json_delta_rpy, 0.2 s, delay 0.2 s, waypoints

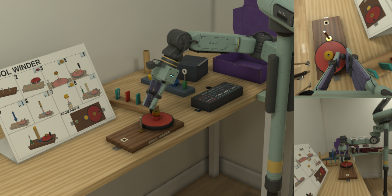R 452 462 78, -21 48 -85, 92 39 -1, 14. Base. Camera -1115 682 796, 91 -12 -40, -15 -99 -5

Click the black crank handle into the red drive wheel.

{"arm": {"position": {"x": 0.0, "y": 0.0, "z": -8.0}, "rotation": {"roll": 0.0, "pitch": -0.2, "yaw": -0.7}, "grip": 0.07}, "base": {"forward": -0.4, "left": 0.1, "turn_left": 0.0}}
